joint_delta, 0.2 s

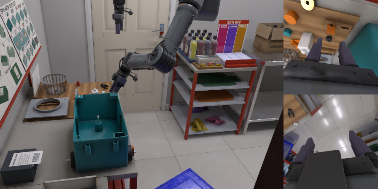R joints 101 49 -118 95 -70 6 136, 502 -329 343, 0 0 -100, 0 -100 0, 94. L joints 21 36 -65 96 -18 -69 103, 436 184 108, 43 17 -88, -34 94 2, 44. Torso joints 708. Base. Camera 133 1425 795, 9 -87 -48, -99 -13 4

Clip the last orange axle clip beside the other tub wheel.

R500500500500500500499500 L503497493492508506497500 B500500500
